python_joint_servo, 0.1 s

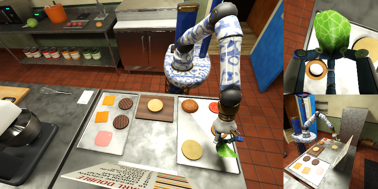R joints -30 39 -16 97 23 27 102, 609 188 85, 33 12 -94, -17 -97 -19, 3, tips 0 -9 131, 9 5 131, -8 5 131. Torso joints 578. Base. Camera 912 -71 755, -62 -20 -75, -19 98 -10
arm.servo_j([-0.529, 0.681, -0.278, 1.684, 0.407, 0.465, 1.781])
arm.gripper.move(0.003)
arm.move_thumb(0.000, -0.009, 0.131)
arm.move_index(0.009, 0.005, 0.131)
arm.move_middle(-0.008, 0.005, 0.131)
torso.move(0.578)
base.move(0.000, 0.000, 0.000)

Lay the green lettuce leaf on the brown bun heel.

arm.servo_j([-0.518, 0.665, -0.273, 1.708, 0.409, 0.456, 1.767])
arm.gripper.move(0.000)
arm.move_thumb(0.000, -0.002, 0.127)
arm.move_index(0.001, 0.001, 0.126)
arm.move_middle(0.001, -0.001, 0.125)
